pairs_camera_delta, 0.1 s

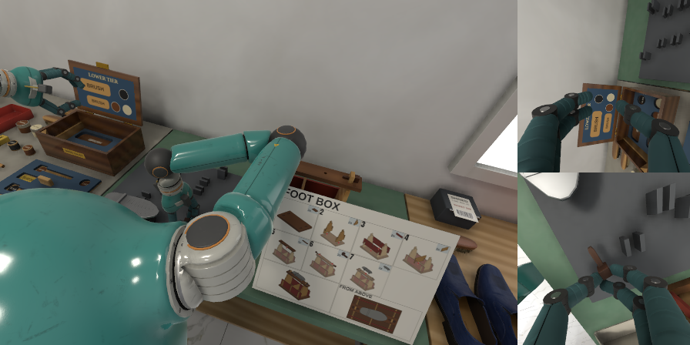R -210 144 783, 8 71 70, 52 -63 58, 2, tips 0 -10 145, 12 16 147, -12 1 143. L -504 -217 725, 36 -13 92, -17 96 21, 32, tips 0 25 145, 12 -24 146, -12 -24 146. Base. Camera 711, 11 -74 -66

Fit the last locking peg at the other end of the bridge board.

R: position x=+12 y=-23 z=-7 rotation rx=+1.7 ry=-6.3 rz=-5.5 grip=-2 thumb thumb_x=+0 thumb_y=+7 thumb_z=-3 index index_x=+0 index_y=-11 index_z=-4 middle middle_x=+0 middle_y=+0 middle_z=+0 | L: position x=+0 y=+0 z=+0 grip=+1 thumb thumb_x=+0 thumb_y=+0 thumb_z=+0 index index_x=+0 index_y=+0 index_z=+0 middle middle_x=+0 middle_y=+0 middle_z=+0 | base forward=+0 left=+0 turn_left=+0.0
